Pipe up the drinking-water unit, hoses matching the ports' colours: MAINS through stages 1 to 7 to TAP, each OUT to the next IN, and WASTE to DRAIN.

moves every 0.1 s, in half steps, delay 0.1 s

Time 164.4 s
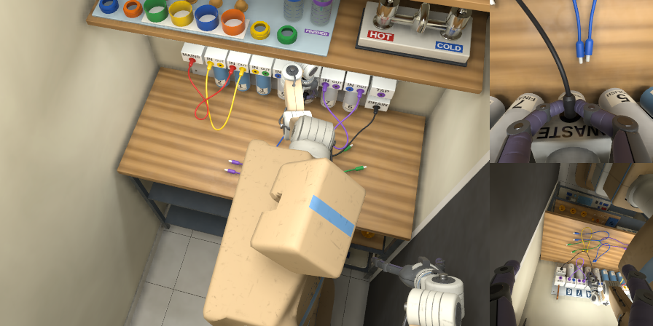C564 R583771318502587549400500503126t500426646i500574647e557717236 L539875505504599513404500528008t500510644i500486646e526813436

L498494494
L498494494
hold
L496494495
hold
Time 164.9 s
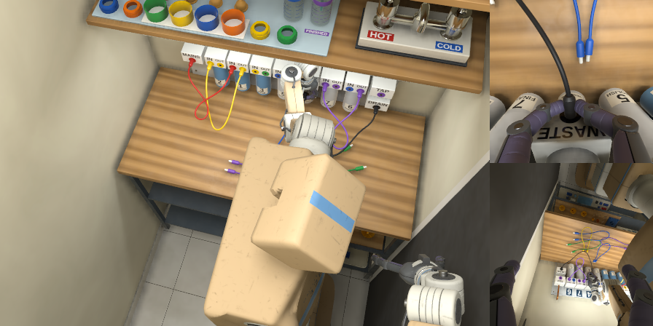C564 R584771319502587548400500503126t500426646i500574647e557717235 L539875505504599514404500528008t500511644i500486646e527814435

Lt500472483i500543471
Lt500490495i500517493
L498492497t500501500i500499500
Lt500503500i500497500
L496492498t500503500i500497500
L495486496
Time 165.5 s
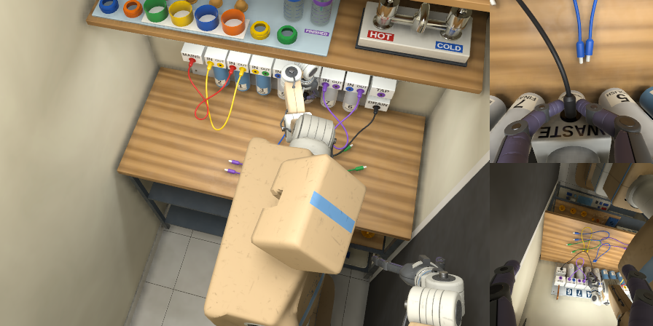C564 R583771318502587549400500503126t500426646i500574647e557717235 L539874505504599514404500528015t500514645i500482647e527814435

L488476491i500499500
L469464479
L446464466498496501500t500502501i500499500
L431500462497494502500t500503501
L432544467496494501500t500504501
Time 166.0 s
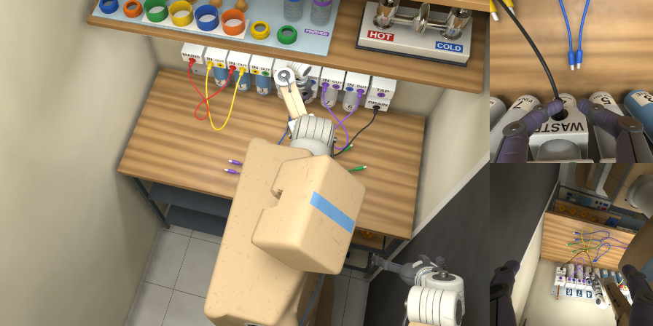C564 R584771318502587548400500503126t500426646i500574647e557717235 L530869499503599514403500526019t500517646i500481647e531816431

L452578477496492501500
L481590485497492500500
L508580484498494501500
L527554487
L531530488
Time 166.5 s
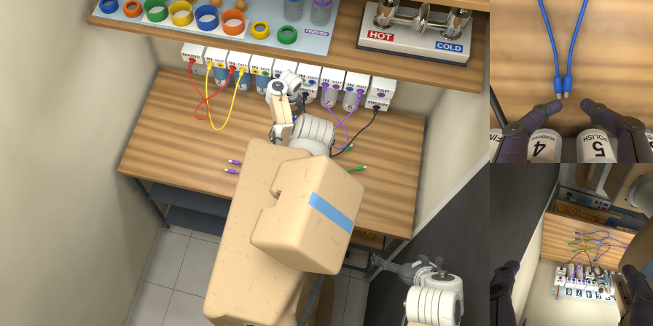C564 R583771319502587548400500503126t500426646i500574647e557717236 L527889495502599511402500521022t500520646i500481647e518818427

L526512491
Li500499500
hold
hold
hold
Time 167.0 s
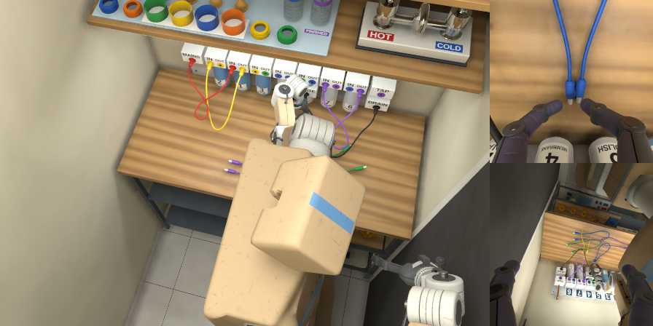C564 R583771319502587548400500503126t500426646i500574647e557717236 L530891494502599511402500521022t500520646i500481647e519818426

L506504498
L512514499
L513526497500502500500i500498500
L510532497
L503532498500502500500
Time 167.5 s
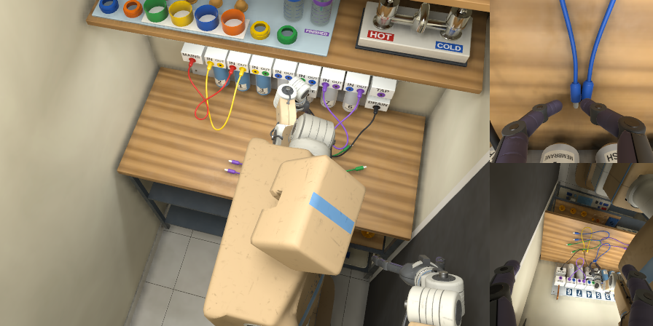C564 R584771319502587549400500503126t500426646i500574647e557717236 L533896494503599511402500522023t500520646i500480647e519818427

L499528498
L499520498
L499514496
L499508498i500501500
hold
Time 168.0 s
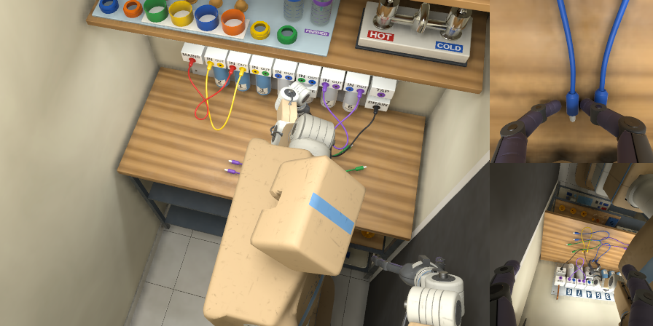C564 R584771318502587549400500503126t500426646i500574647e557717236 L533901493503599511403500523023t500520646i500479646e518817429

hold
hold
Lt500496500i500505500
hold
Lt500496500
Lt500496500i500505500
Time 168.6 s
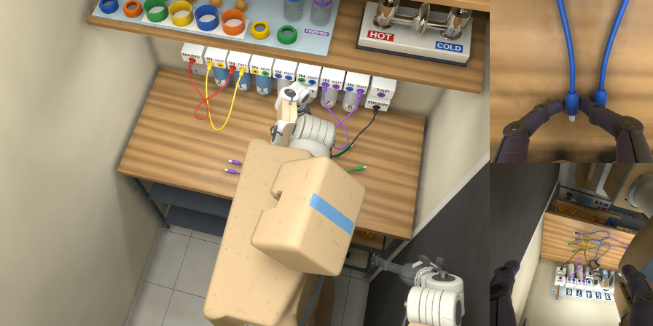C564 R583771318502587549400500503126t500426646i500574647e557717236 L533901494503599511403500523017t500517646i500483646e518817429

Lt500496500
Lt500495500i500504500
Lt500499500i500501500
Lt500489496i500515494
Lt500480490i500529485
Lt500474486i500536478
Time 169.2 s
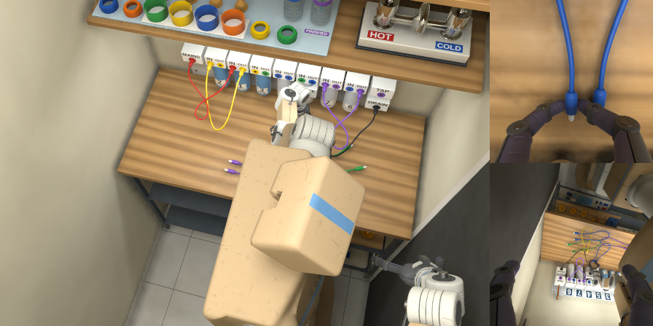C564 R583771319502587549400500503126t500426646i500574647e557717236 L533901494502599511403500523010t500514646i500487646e518817429

Li500534479
Le487488515
Le475478529
L499500498e474472535
Le478472534
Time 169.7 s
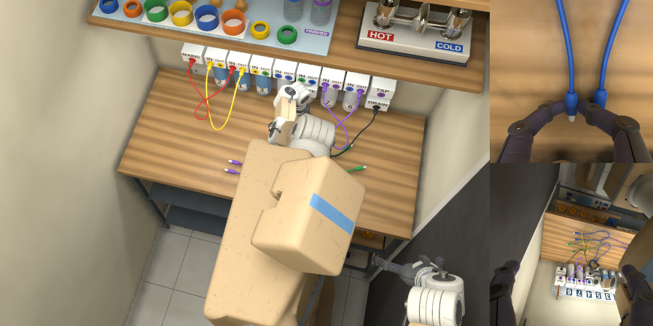C564 R583771318502587549400500503126t500426646i500574647e557717236 L533901494502599511403500523009t500513645i500488646e514813433

L498494497e481474527
L496480495e483484513
L491462492506500501500e469498486
L475444481520500503500e436512443
L462434466535500506500
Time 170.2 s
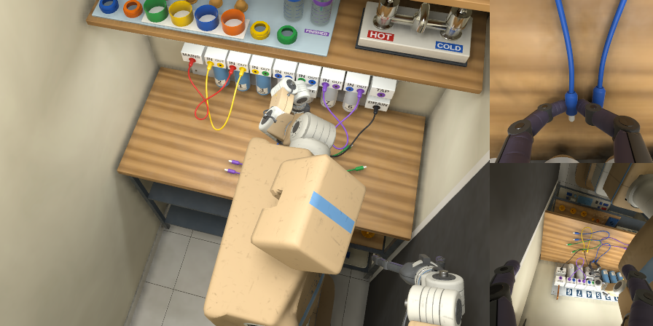C564 R584771319502588548400500503126t500426646i500574647e557717236 L532896493502599515403498523009t500513645i500488646e505811430

L451432452546500510500
L448430439545500513500
L446430433527498512500
L446434433510498510500
L452442444500498507500
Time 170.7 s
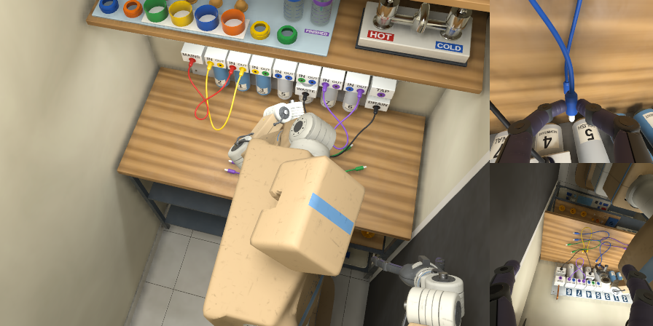C564 R583771318502587549400500503126t500426646i500574647e557717236 L520879480492590544404482519009t500513645i500488646e483808404

L459454456495500504500
L470470470
L480482480
L489490489
hold
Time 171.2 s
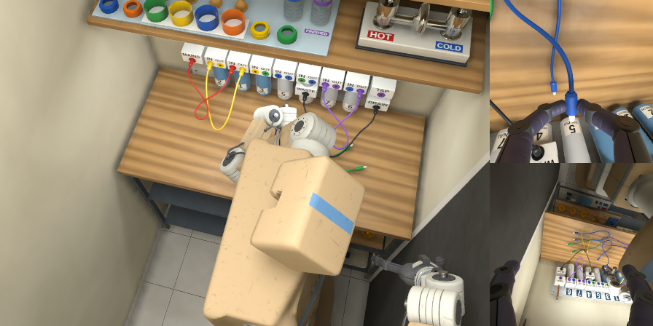C564 R583771319502587548400500503126t500426646i500574647e557717236 L512871471490590542404480520009t500513645i500488646e481807398

hold
hold
hold
hold
B496497500
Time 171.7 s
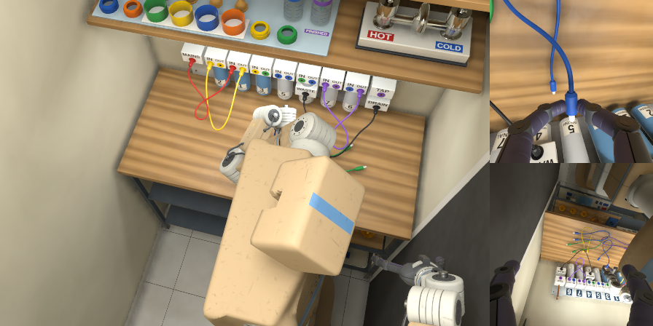C564 R583771319502587548400500503126t500426646i500574647e557717236 L512871471490590542404480520009t500513645i500488646e481807398

B487491500
B475484499
B465477499
B458472499
L493498498500500500500 B455470499
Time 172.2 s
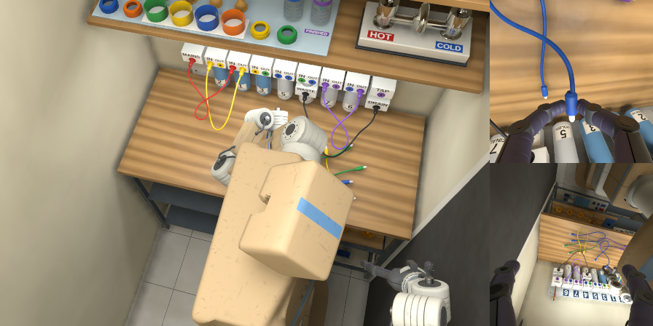C564 R568771313502587549400500504126t500426646i500574647e541717229 L497871465490590542404480520009t500513645i500488646e465806392

B455471499
B460475499
B469480499
L504498502 B480487500
hold
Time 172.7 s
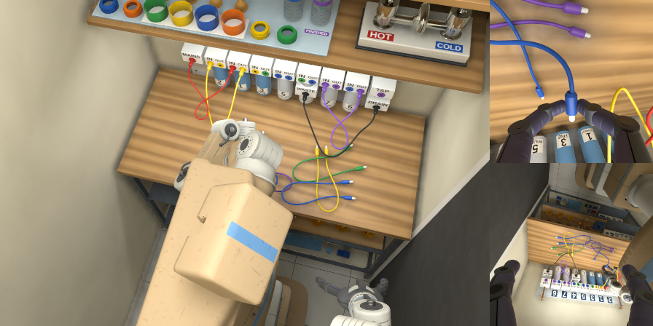C564 R546771306502587549400501504126t500426646i500574647e520717223 L476871458490590542404480520009t500513645i500488646e445807386

hold
hold
hold
hold
hold
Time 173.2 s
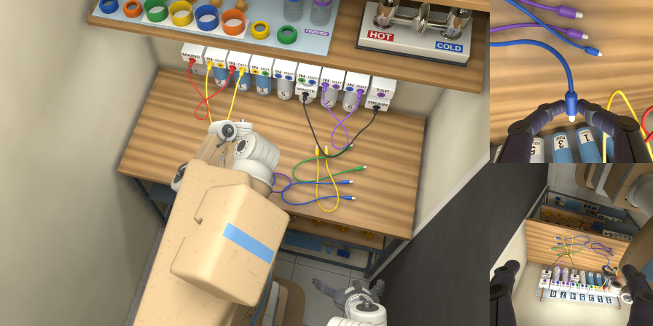C564 R547771306502587548400500504126t500426646i500574647e520717223 L477871458490590542404480520009t500513645i500488646e445807386

hold
hold
hold
hold
hold
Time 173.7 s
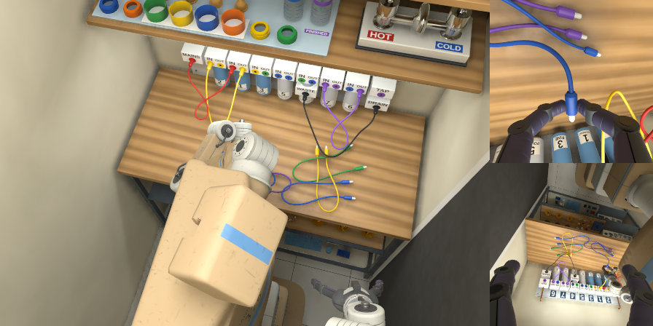C564 R547771306502587548400500504126t500426646i500574647e520717223 L476871458490590542404480520009t500513645i500488646e445807386

hold
hold
hold
L510490503
L526484508
L552472515507500500500
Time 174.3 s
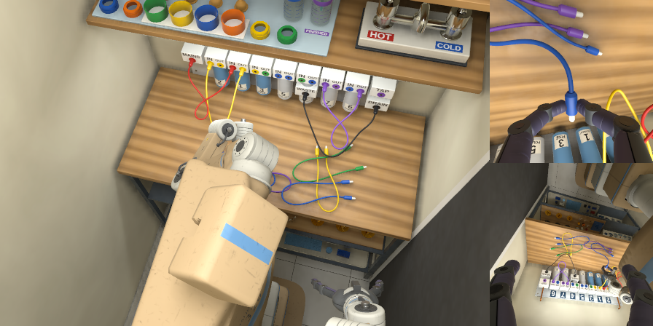C564 R547771305502587549400500504126t500426646i500574647e520717223 L480869460490590543404480520009t500513645i500488646e447808388

L573462522517502499500
L592456531524504495500
L598456533524504489500
L602456535516506485500
L598458536506506485500
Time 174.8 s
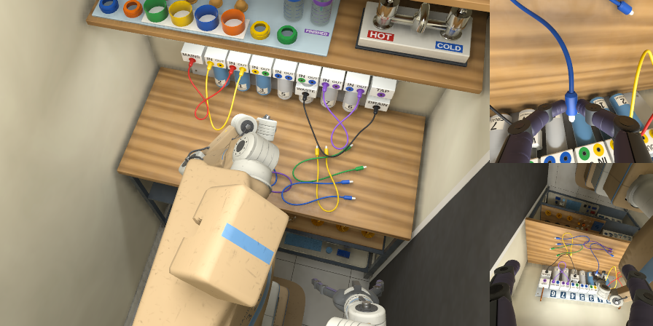C564 R547771306502587548400500504126t500426646i500574647e520717223 L503859468497582557403483520009t500513645i500488646e453811399

L578466533497506487500
L554476524491504492500e693568463
L537486515486502495500e667532481
L534484514486502495500e631508503
L535484519485502497500e601492523
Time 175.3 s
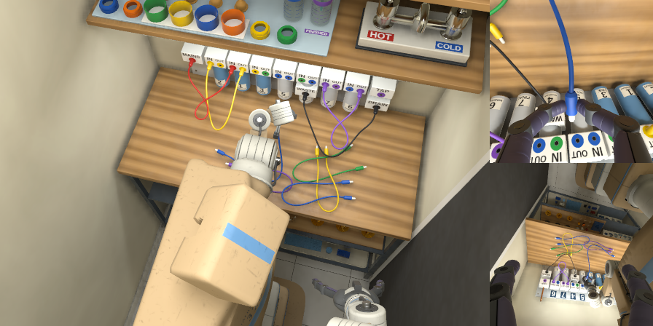C564 R547771305502587548400500504126t500426646i500574647e520717223 L519854474506586550403493524009t500513645i500488646e497825393

L554480534472500499500e608472566
L577476552458500502500e605446614
L588476569451502505500
L580480575450502508500
L555490571465500507500
